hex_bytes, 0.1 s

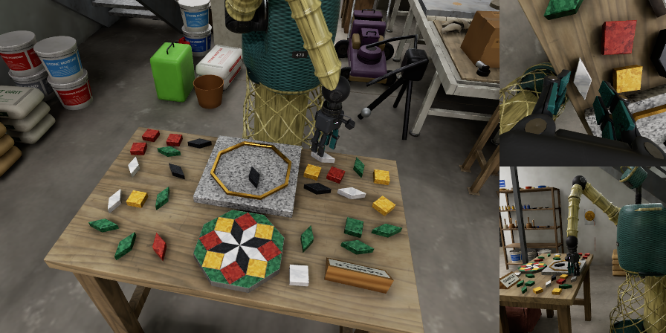R 269 789 934, -1 100 0, -76 -1 -65, 53. Base. Camera 852, 0 69 72, 100 -1 0

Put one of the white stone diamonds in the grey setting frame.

81A7F6835800800800872800800800
